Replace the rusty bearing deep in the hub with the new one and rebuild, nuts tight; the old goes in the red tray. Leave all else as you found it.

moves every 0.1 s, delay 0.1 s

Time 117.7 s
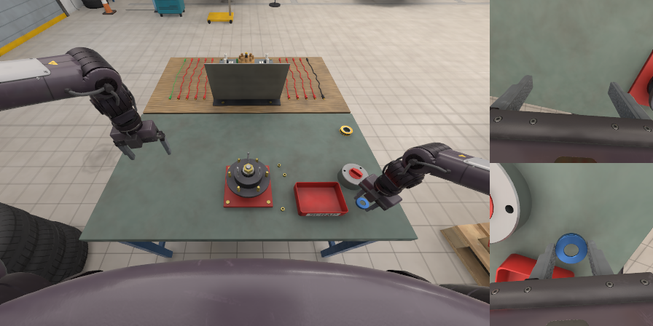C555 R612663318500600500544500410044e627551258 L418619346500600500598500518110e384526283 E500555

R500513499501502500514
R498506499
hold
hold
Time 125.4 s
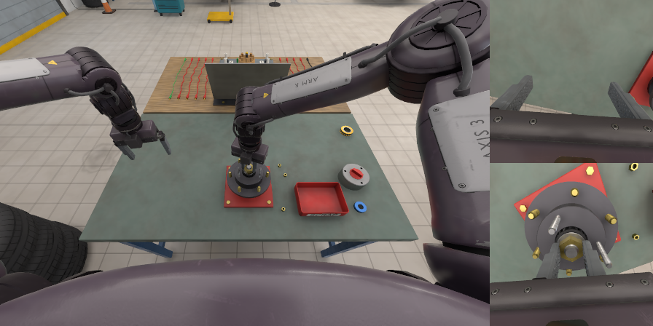C555 R502635342500600501596500474031e557523310 L418619345500600500598500518110e385526282 E500555

R501499498499444500500e498503501
R501499498500444500500e498502501
R501499498499444500500e497502501
R502499498499444500500e497502501
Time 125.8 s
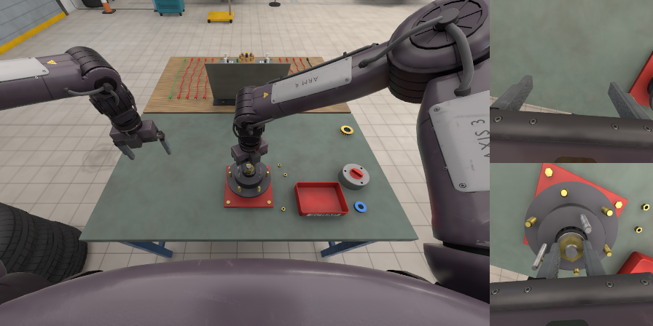C555 R502635342500600501583500555031e558524310 L418619345500600500598500518110e385526282 E500555

R502499498500445500500e497502501
R502499498500445500500e496500500
R502499499499444500500e496501500
R502499499500444499500e497503501
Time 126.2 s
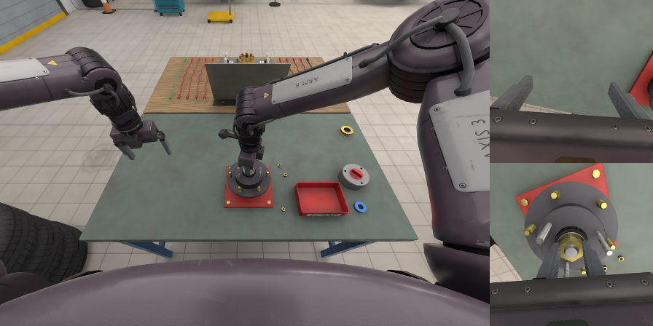C555 R502635342499600501514500599031e558523309 L419619345500600500598500518110e385526282 E500555

R502499499500444500500e497502501
R502499499500444500500e495500500
R502499499500448499500
R502499499500468499500
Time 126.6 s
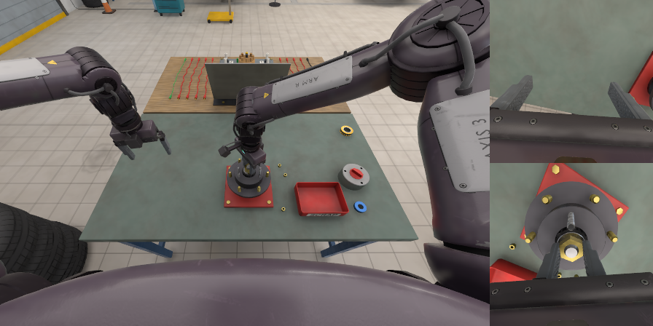C555 R502635342499600500435499576031e557523309 L419619345500600500598500518110e385526283 E500555

R502499499500489500500
hold
hold
R502499499500500499511
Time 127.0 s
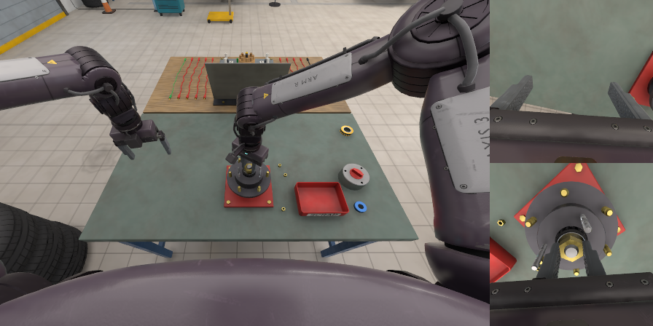C555 R502635342499600500416499554031e556521309 L419619345500600500598500518110e386526283 E500555

hold
hold
hold
hold
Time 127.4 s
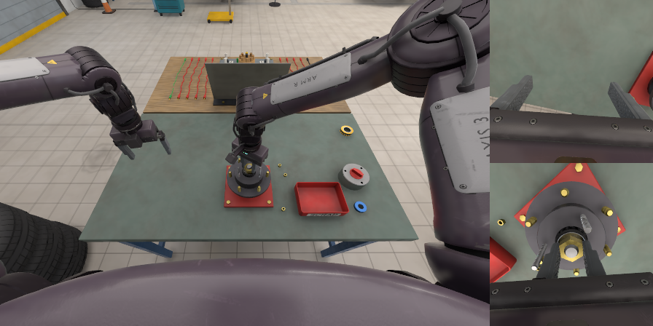C555 R502635342500600500416500554031e556521309 L419619345500600500598500518110e386526283 E500555

hold
R500499499500504500500
R500499499500524500500
R501500499500546500500
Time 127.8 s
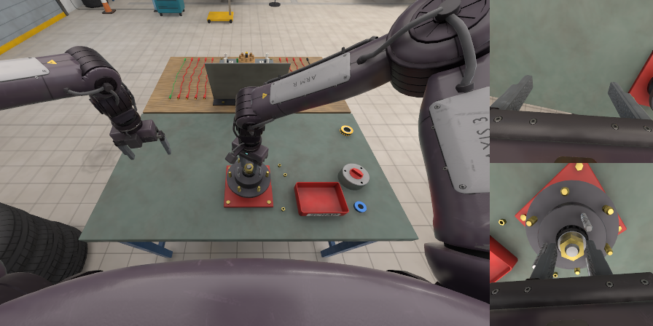C555 R502635342500600500417500556042e555521309 L418619345500600500598500518110e385526282 E500555

R501500499500556500500
R501500499501557500500
R501499498501557500500
R501499498500557500500
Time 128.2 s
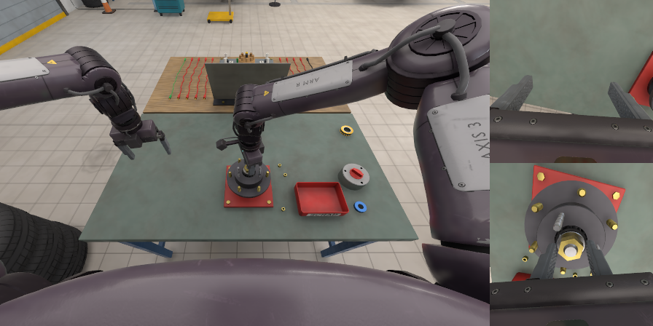C555 R502635342500600500480500598042e560528311 L418619345500600500598500518110e385526282 E500555

R501499499500557500500
R501500499501558500500
R501500499501558500500
R501500499500557500500e503514502
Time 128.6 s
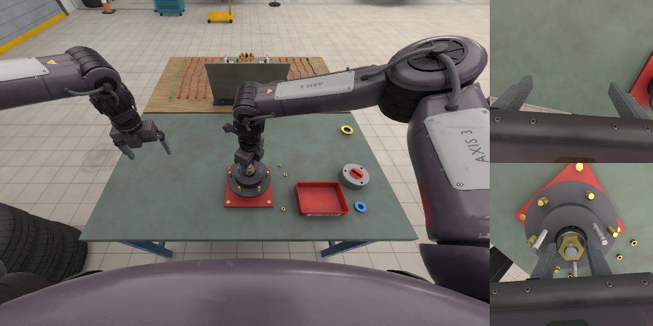C555 R502635342500600500562500578042e564535312 L418619345500600500598500518110e385526282 E500555

R501499498500557500500e499505501
R500499498500557500500e499500500
R501499499500557500500e498499500
R501499499500557500500e498499500
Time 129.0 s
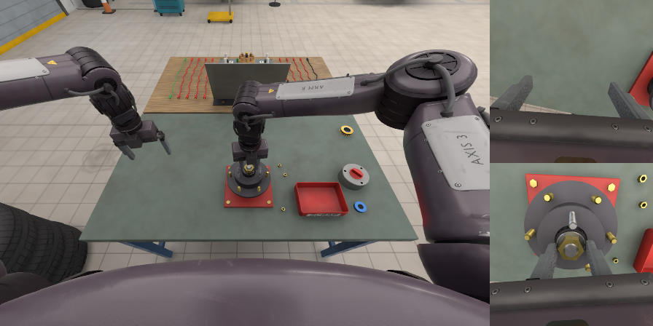C555 R502635342500600500600500503042e565538313 L418619345500600500598500518110e385526282 E500555

R501499499501558500500e497503501
R501500499500557499500e496502501
R501500499500557500500e496502501
R501500499501557500500e499499500
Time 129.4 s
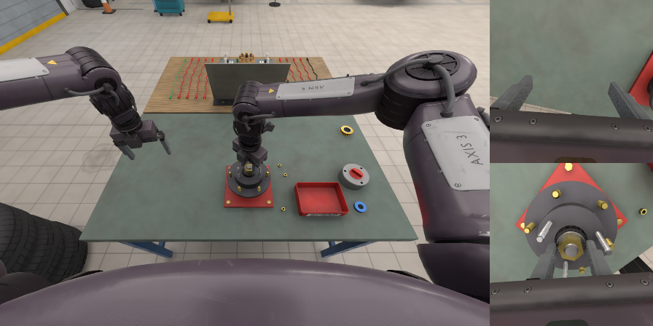C555 R502635342500600500566500425042e565539313 L418619345500600500598500518110e385526283 E500555

R501499498500558500500e498500500
R501499498500558500500e499501500
R501499499500557500500e498499500
R501499499500557500500e497503501
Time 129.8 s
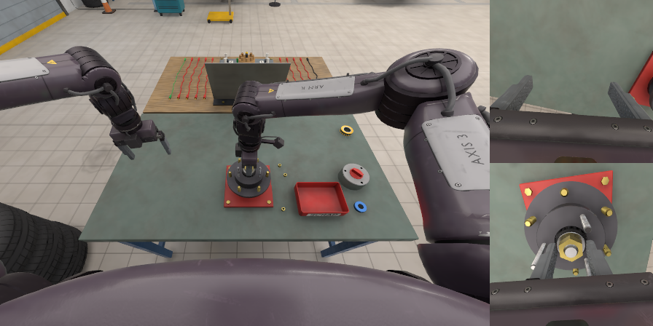C555 R502635342500600500485500401042e565538313 L418619345500600500598500518110e385526282 E500555

R501499499500558500500e496502501
R501500499500554500460
R501500499500533500460e498505501
R502499499500511500460
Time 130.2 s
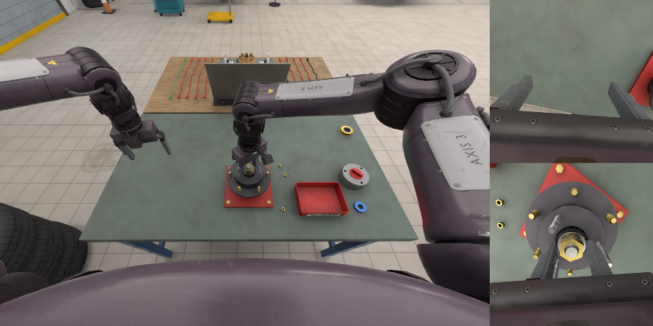C555 R502635342500600500416500446042e565539313 L418619345500600500598500518110e385526283 E500555

R501498499
hold
R501499499500500500490
R501499499500496500490
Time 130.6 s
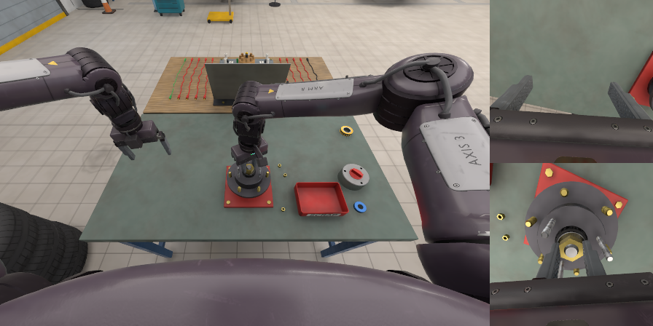C555 R502636342500600500411500454031e565540313 L418619345500600500598500518110e385526283 E500555

R501499499501476500490
R501499499500454500500
R501499499500444500500e492484498
R501499499500443500500
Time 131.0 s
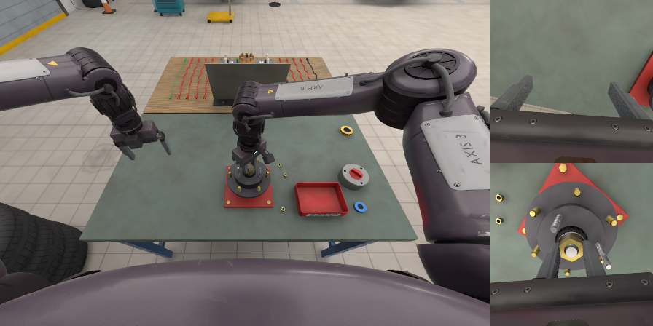C555 R502636342500600500433500426031e564538313 L418619345500600500598500518110e385526283 E500555

R501499499500443500500
R501499499500443501500e491484497
R501499499500443500500
R501499499500443500500
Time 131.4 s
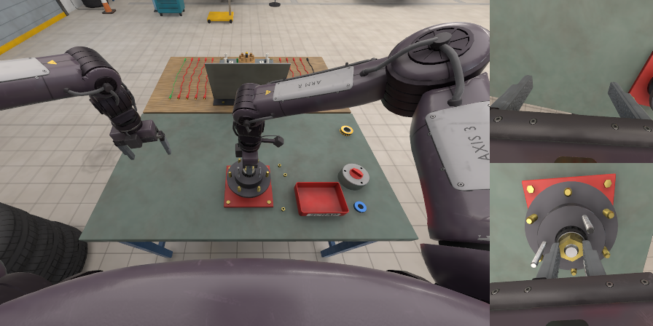C555 R502635342500600500513500401031e561530311 L418619345500600500598500518110e385526283 E500555

R501499499500442500500e488486496
R501499499500442500500e491491497
R501499499499443500500e497500500
R501499499499443500500e498502501
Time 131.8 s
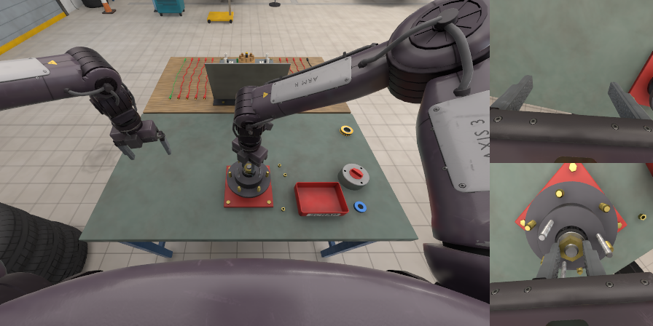C555 R502635342500600501585500447031e557524310 L418619345500600500598500518110e385526283 E500555

R501499499499443500500e497500500
R501499499499443500500e497500500
R501499499499442500500e497502501
R501499499499442500500e496500500
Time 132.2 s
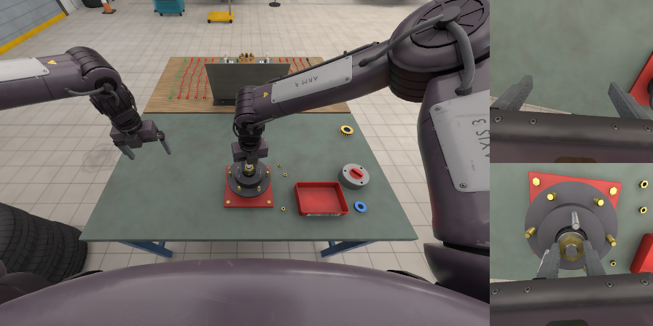C555 R502635342500600501595500530031e557523310 L418619345500600500598500518110e385526283 E500555

R501499499500443500500e497500500
R501499499500443500500e499505502
R501499499500443499500e498505502
R501499499500442499500e495500500
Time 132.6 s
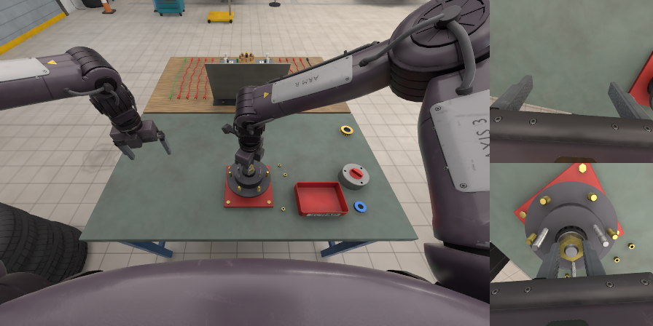C555 R502635342499600500538500592031e558523310 L418619345500600500598500518110e385526283 E500555

R501499499500442500500e495499500
R501499499500443500500e496500500
R501499499500443499500e494500500
R501499499500446500500
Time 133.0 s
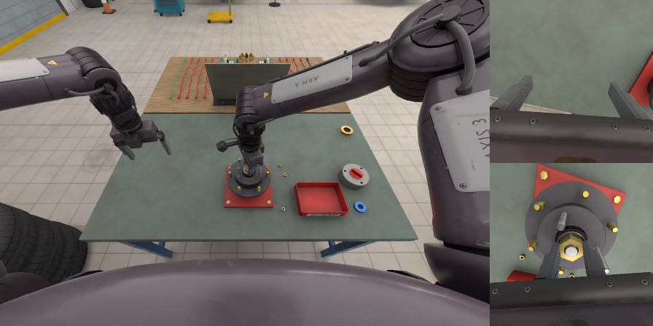C555 R502635342499600500454500589031e557523310 L418619345500600500598500518110e385526283 E500555

R501499499500467500500
R501499499500488499500
hold
hold
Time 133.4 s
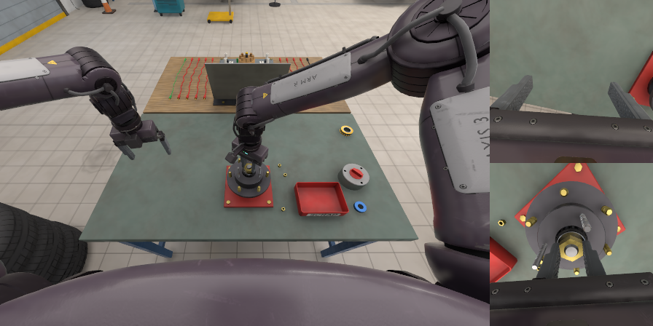C555 R502635342500600500416500554031e555521309 L418619345500600500598500518110e385526283 E500555

R501499499500501500511
hold
hold
hold
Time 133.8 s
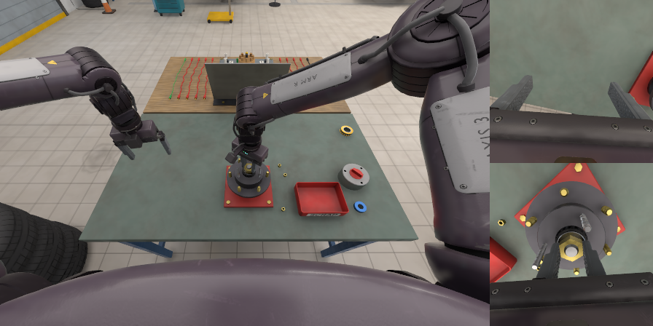C555 R502635342500600500416500554035e555521309 L418619345500600500598500518110e385526283 E500555

R502500498500503500500
R502500498500523500500
R501500499500544500500
R501500499500553500500
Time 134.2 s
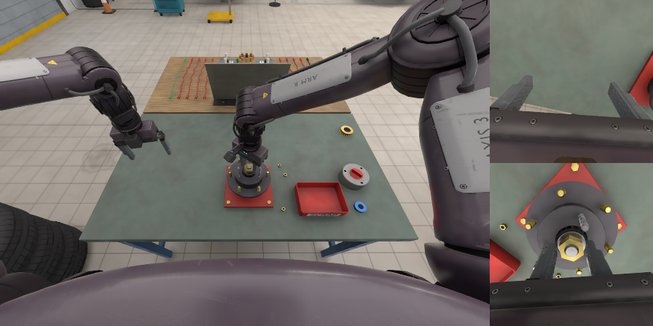C555 R502635342500600500425500566042e556522309 L419619345500600500598500518110e385526283 E500555

R501499499500555500500
R501499499500555500500
R501500499500555500500
R501500498500555500500
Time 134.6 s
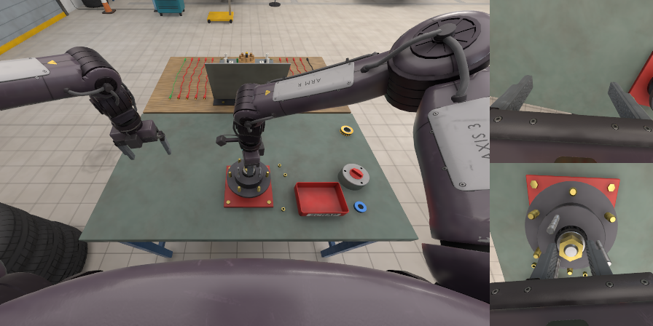C555 R502635342500600500498500600042e561529311 L418619345500600500598500518110e385526282 E500555

R501499498501555499500e502514503
R501499499501555499500
R501499499500555500500
R502500498500555500500e504511501
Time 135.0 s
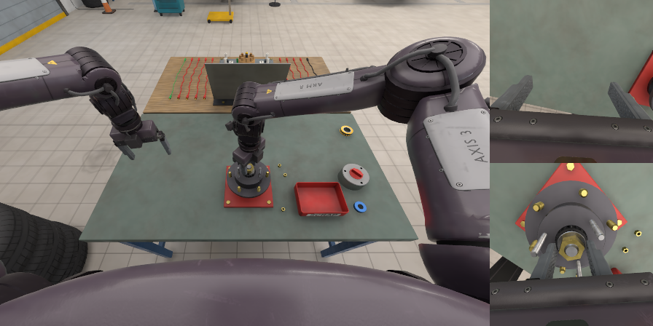C555 R502635342500600501573499569042e564536312 L418619345500600500598500518110e385526282 E500555

R502500499500555500500e498504501
R501499499500555500500e497503501
R500499499501555500500e499500500
R501500498501555500500e497499500
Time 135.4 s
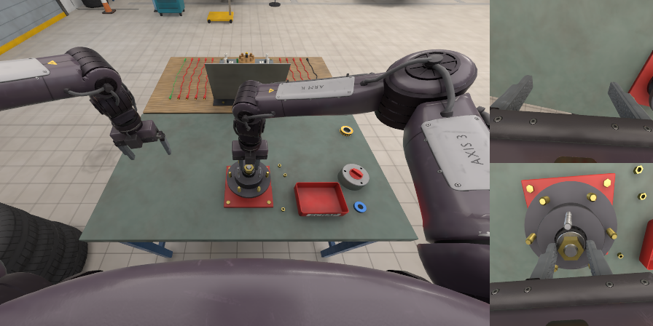C555 R502635342500600500600500492042e565539313 L418619345500600500598500518110e385526282 E500555

R501499499500554500500e498500500
R501499499500555500500e496501501
R501499499500555500500e498504501
R501499499500555500500e498499500
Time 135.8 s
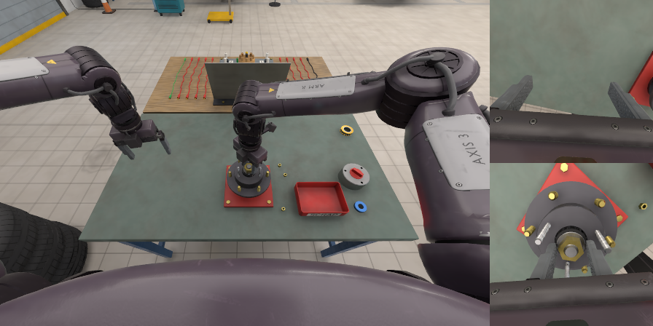C555 R502635342500600500561500420042e565538313 L418619345500600500598500518110e385526282 E500555

R502500498500551500460
R501499499500532500460
R501500499500511500460
hold
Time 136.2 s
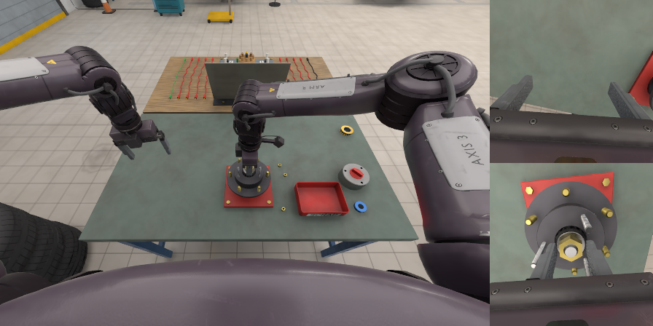C555 R502635342500600500496500400042e566539313 L418619345500600500598500518110e385526282 E500555

hold
R501499499500500500468
R501499499500496500500
R501499499500477500500e494493500
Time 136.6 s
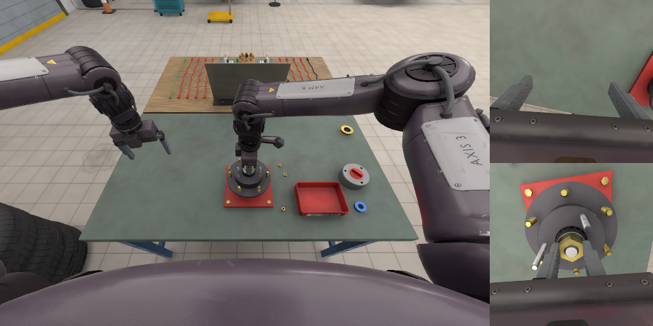C555 R502635342500600500495500400031e565539313 L418619345500600500598500518110e385526282 E500555

R501499499500456500500
R501499499500447500500
R501499498500445500500e491485498
R501499498500445500500
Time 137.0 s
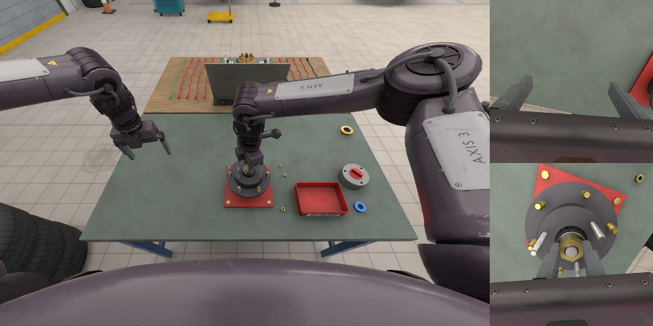C555 R502635342500600500548500412031e564536313 L418619345500600500598500518110e385526283 E500555

R501499498500445500500
R501499498500445500500e490485497
R501499498500445500500
R501499498499445500500
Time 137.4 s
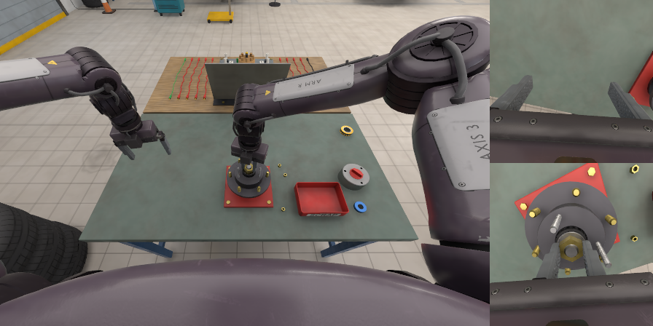C555 R502635342500600501597500477031e560528311 L418619345500600500598500518110e385526282 E500555

R501499498499445500500
R501499498499445500500e492494498
R501499498499445500500e497500500
R502499498499445500500e498503501
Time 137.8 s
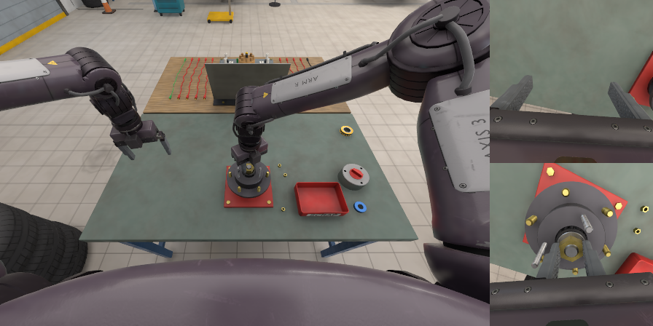C555 R502635342500600501582500557031e557523310 L418619345500600500598500518110e385526283 E500555

R502499498499445500500e497502501
R502499499499445500500e497502501
R502499499500445499500e498503501
R502499499500445499500e496501500
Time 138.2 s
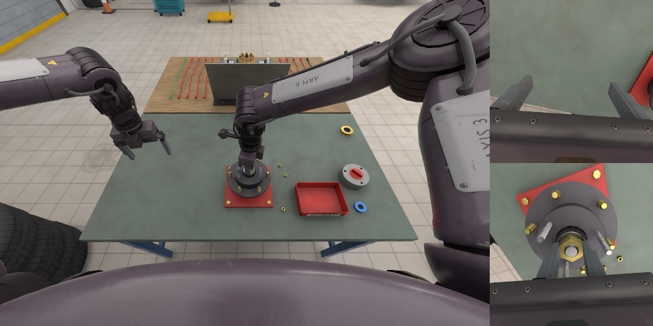C555 R502635342499600501512500599031e558523309 L419619345500600500598500518110e386526282 E500555

R502499499499445499500e495500500
R502499499500445499500
R502499499500449499500
R502499499500468499500
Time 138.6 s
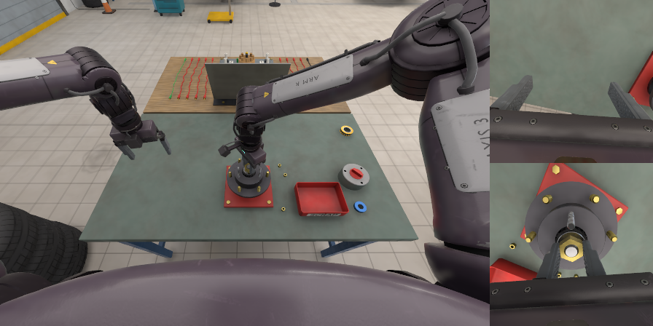C555 R502635342499600500435499576031e557522309 L419619345500600500598500518110e385526283 E500555

R502499499500488499500
hold
hold
R502499499500501499511
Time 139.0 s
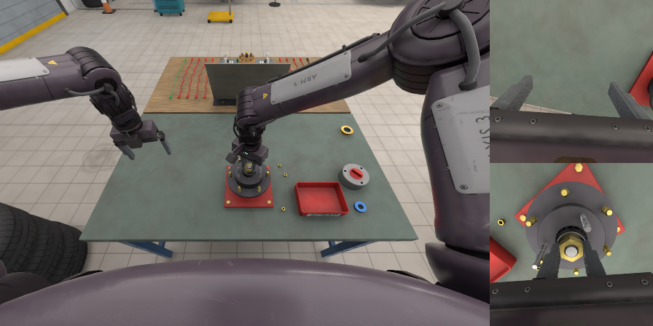C555 R502635342499600500416499554031e555520308 L419619345500600500598500518110e386526283 E500555

hold
hold
R501499499
R500499499500504500500
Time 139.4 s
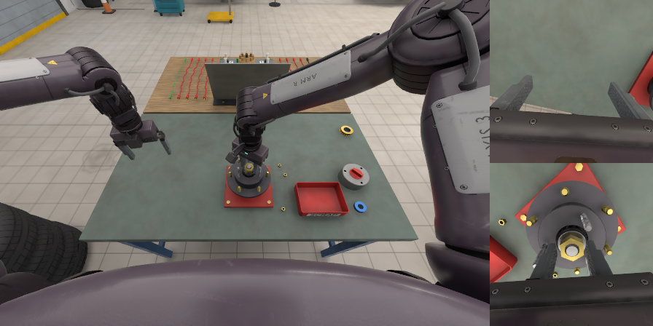C555 R502635342500600500416500554042e555520308 L419619345500600500598500518110e385526283 E500555

R500499499500523500500
R501500499500544500500
R501500498500553500500
R501500498500554500500
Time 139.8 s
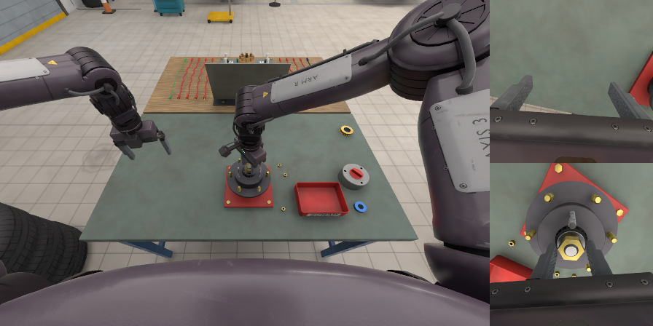C555 R502635342500600500448500585042e557522309 L419619345500600500598500518110e386526283 E500555

R501499499501555500500
R501499499501555500500
R501499499500555500500
R501500499500555500500
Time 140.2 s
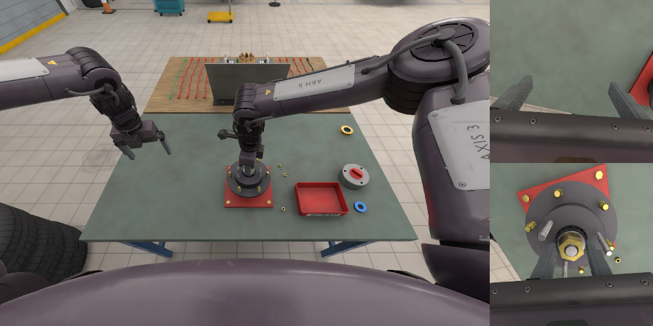C555 R502635342500600500529500596042e561530311 L418619345500600500598500518110e385526283 E500555

R501500499500555500500e502514503
R501499498500555500500
R501499498501555500500
R501500498501555500500e501509501
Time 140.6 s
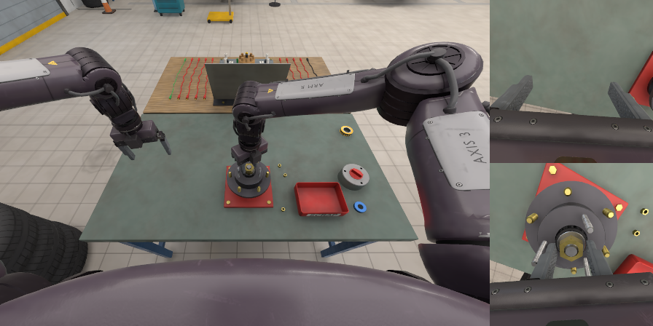C555 R502635342500600500590500543042e564536312 L418619345500600500598500518110e385526282 E500555

R501500499500554500500e497504501
R501499499500555500500e497498500
R501499499500555500500
R501499499500555500500e498501500
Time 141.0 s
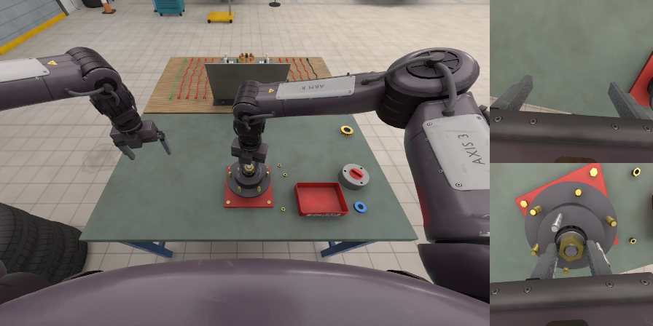C555 R502635342500600500592500462042e565538313 L418619345500600500598500518110e385526282 E500555

R501499499500555500500e498498500
R501499499500555500500e496500501
R501499498500555500500e498503501
R501500499500551500460e498500500
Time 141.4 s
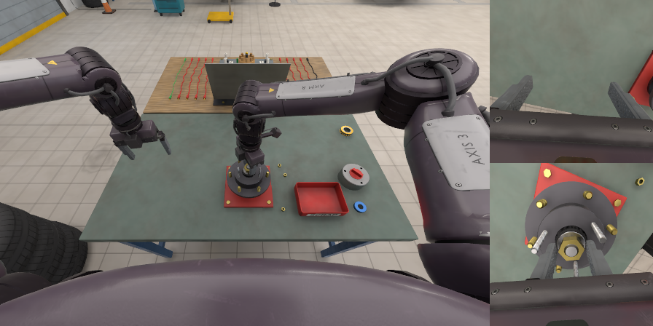C555 R502635342500600500533500406042e565538313 L418619345500600500598500518110e385526282 E500555

R501500499500532500460
R501499499500511500460
hold
R501499499500500500462
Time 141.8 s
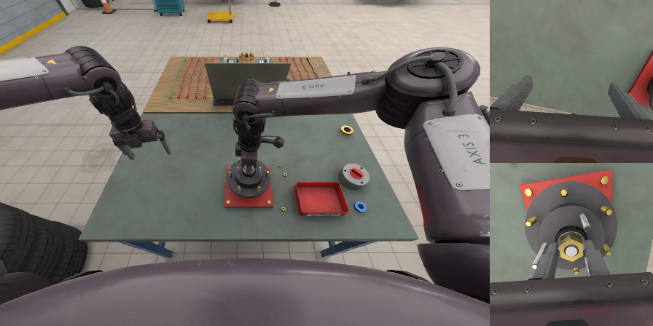C555 R502634342500600500495500400032e565538313 L418619345500600500598500518110e385526282 E500555

hold
R501499499500496500500
R501499499500477500500
R501499499500456500500
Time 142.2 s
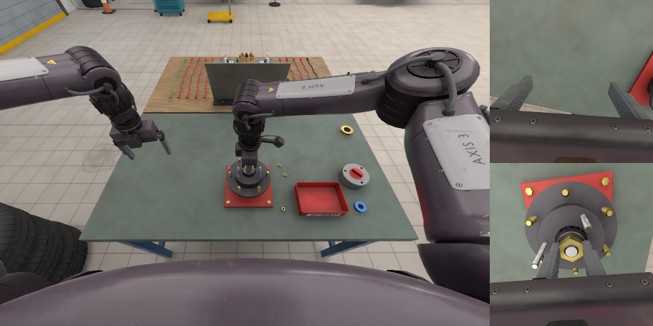C555 R502634342500600500502500400031e565538313 L418619345500600500598500518110e385526282 E500555

R501499499500446500500e492484498
R501499499500445500500
R501499499500445500500
R501499498500445500500
